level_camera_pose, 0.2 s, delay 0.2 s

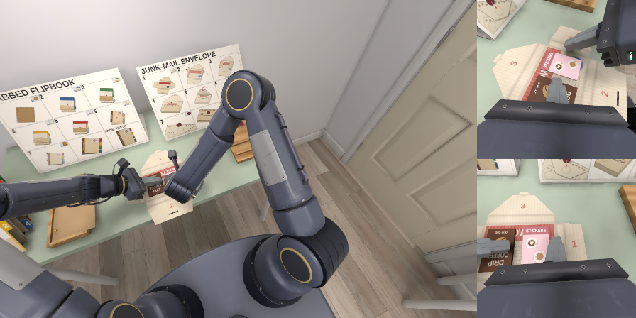R -206 672 409, -20 70 68, 91 -12 39, 0. L -302 678 369, 59 66 47, 62 0 -79, 0. Base. Camera 701, 0 82 57, 100 0 0
R449668352480570568591488539000 L425670342559566547562500421000 B500500500

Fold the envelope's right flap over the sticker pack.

R455660355480570568591488539000 L425671342558567546562500422000
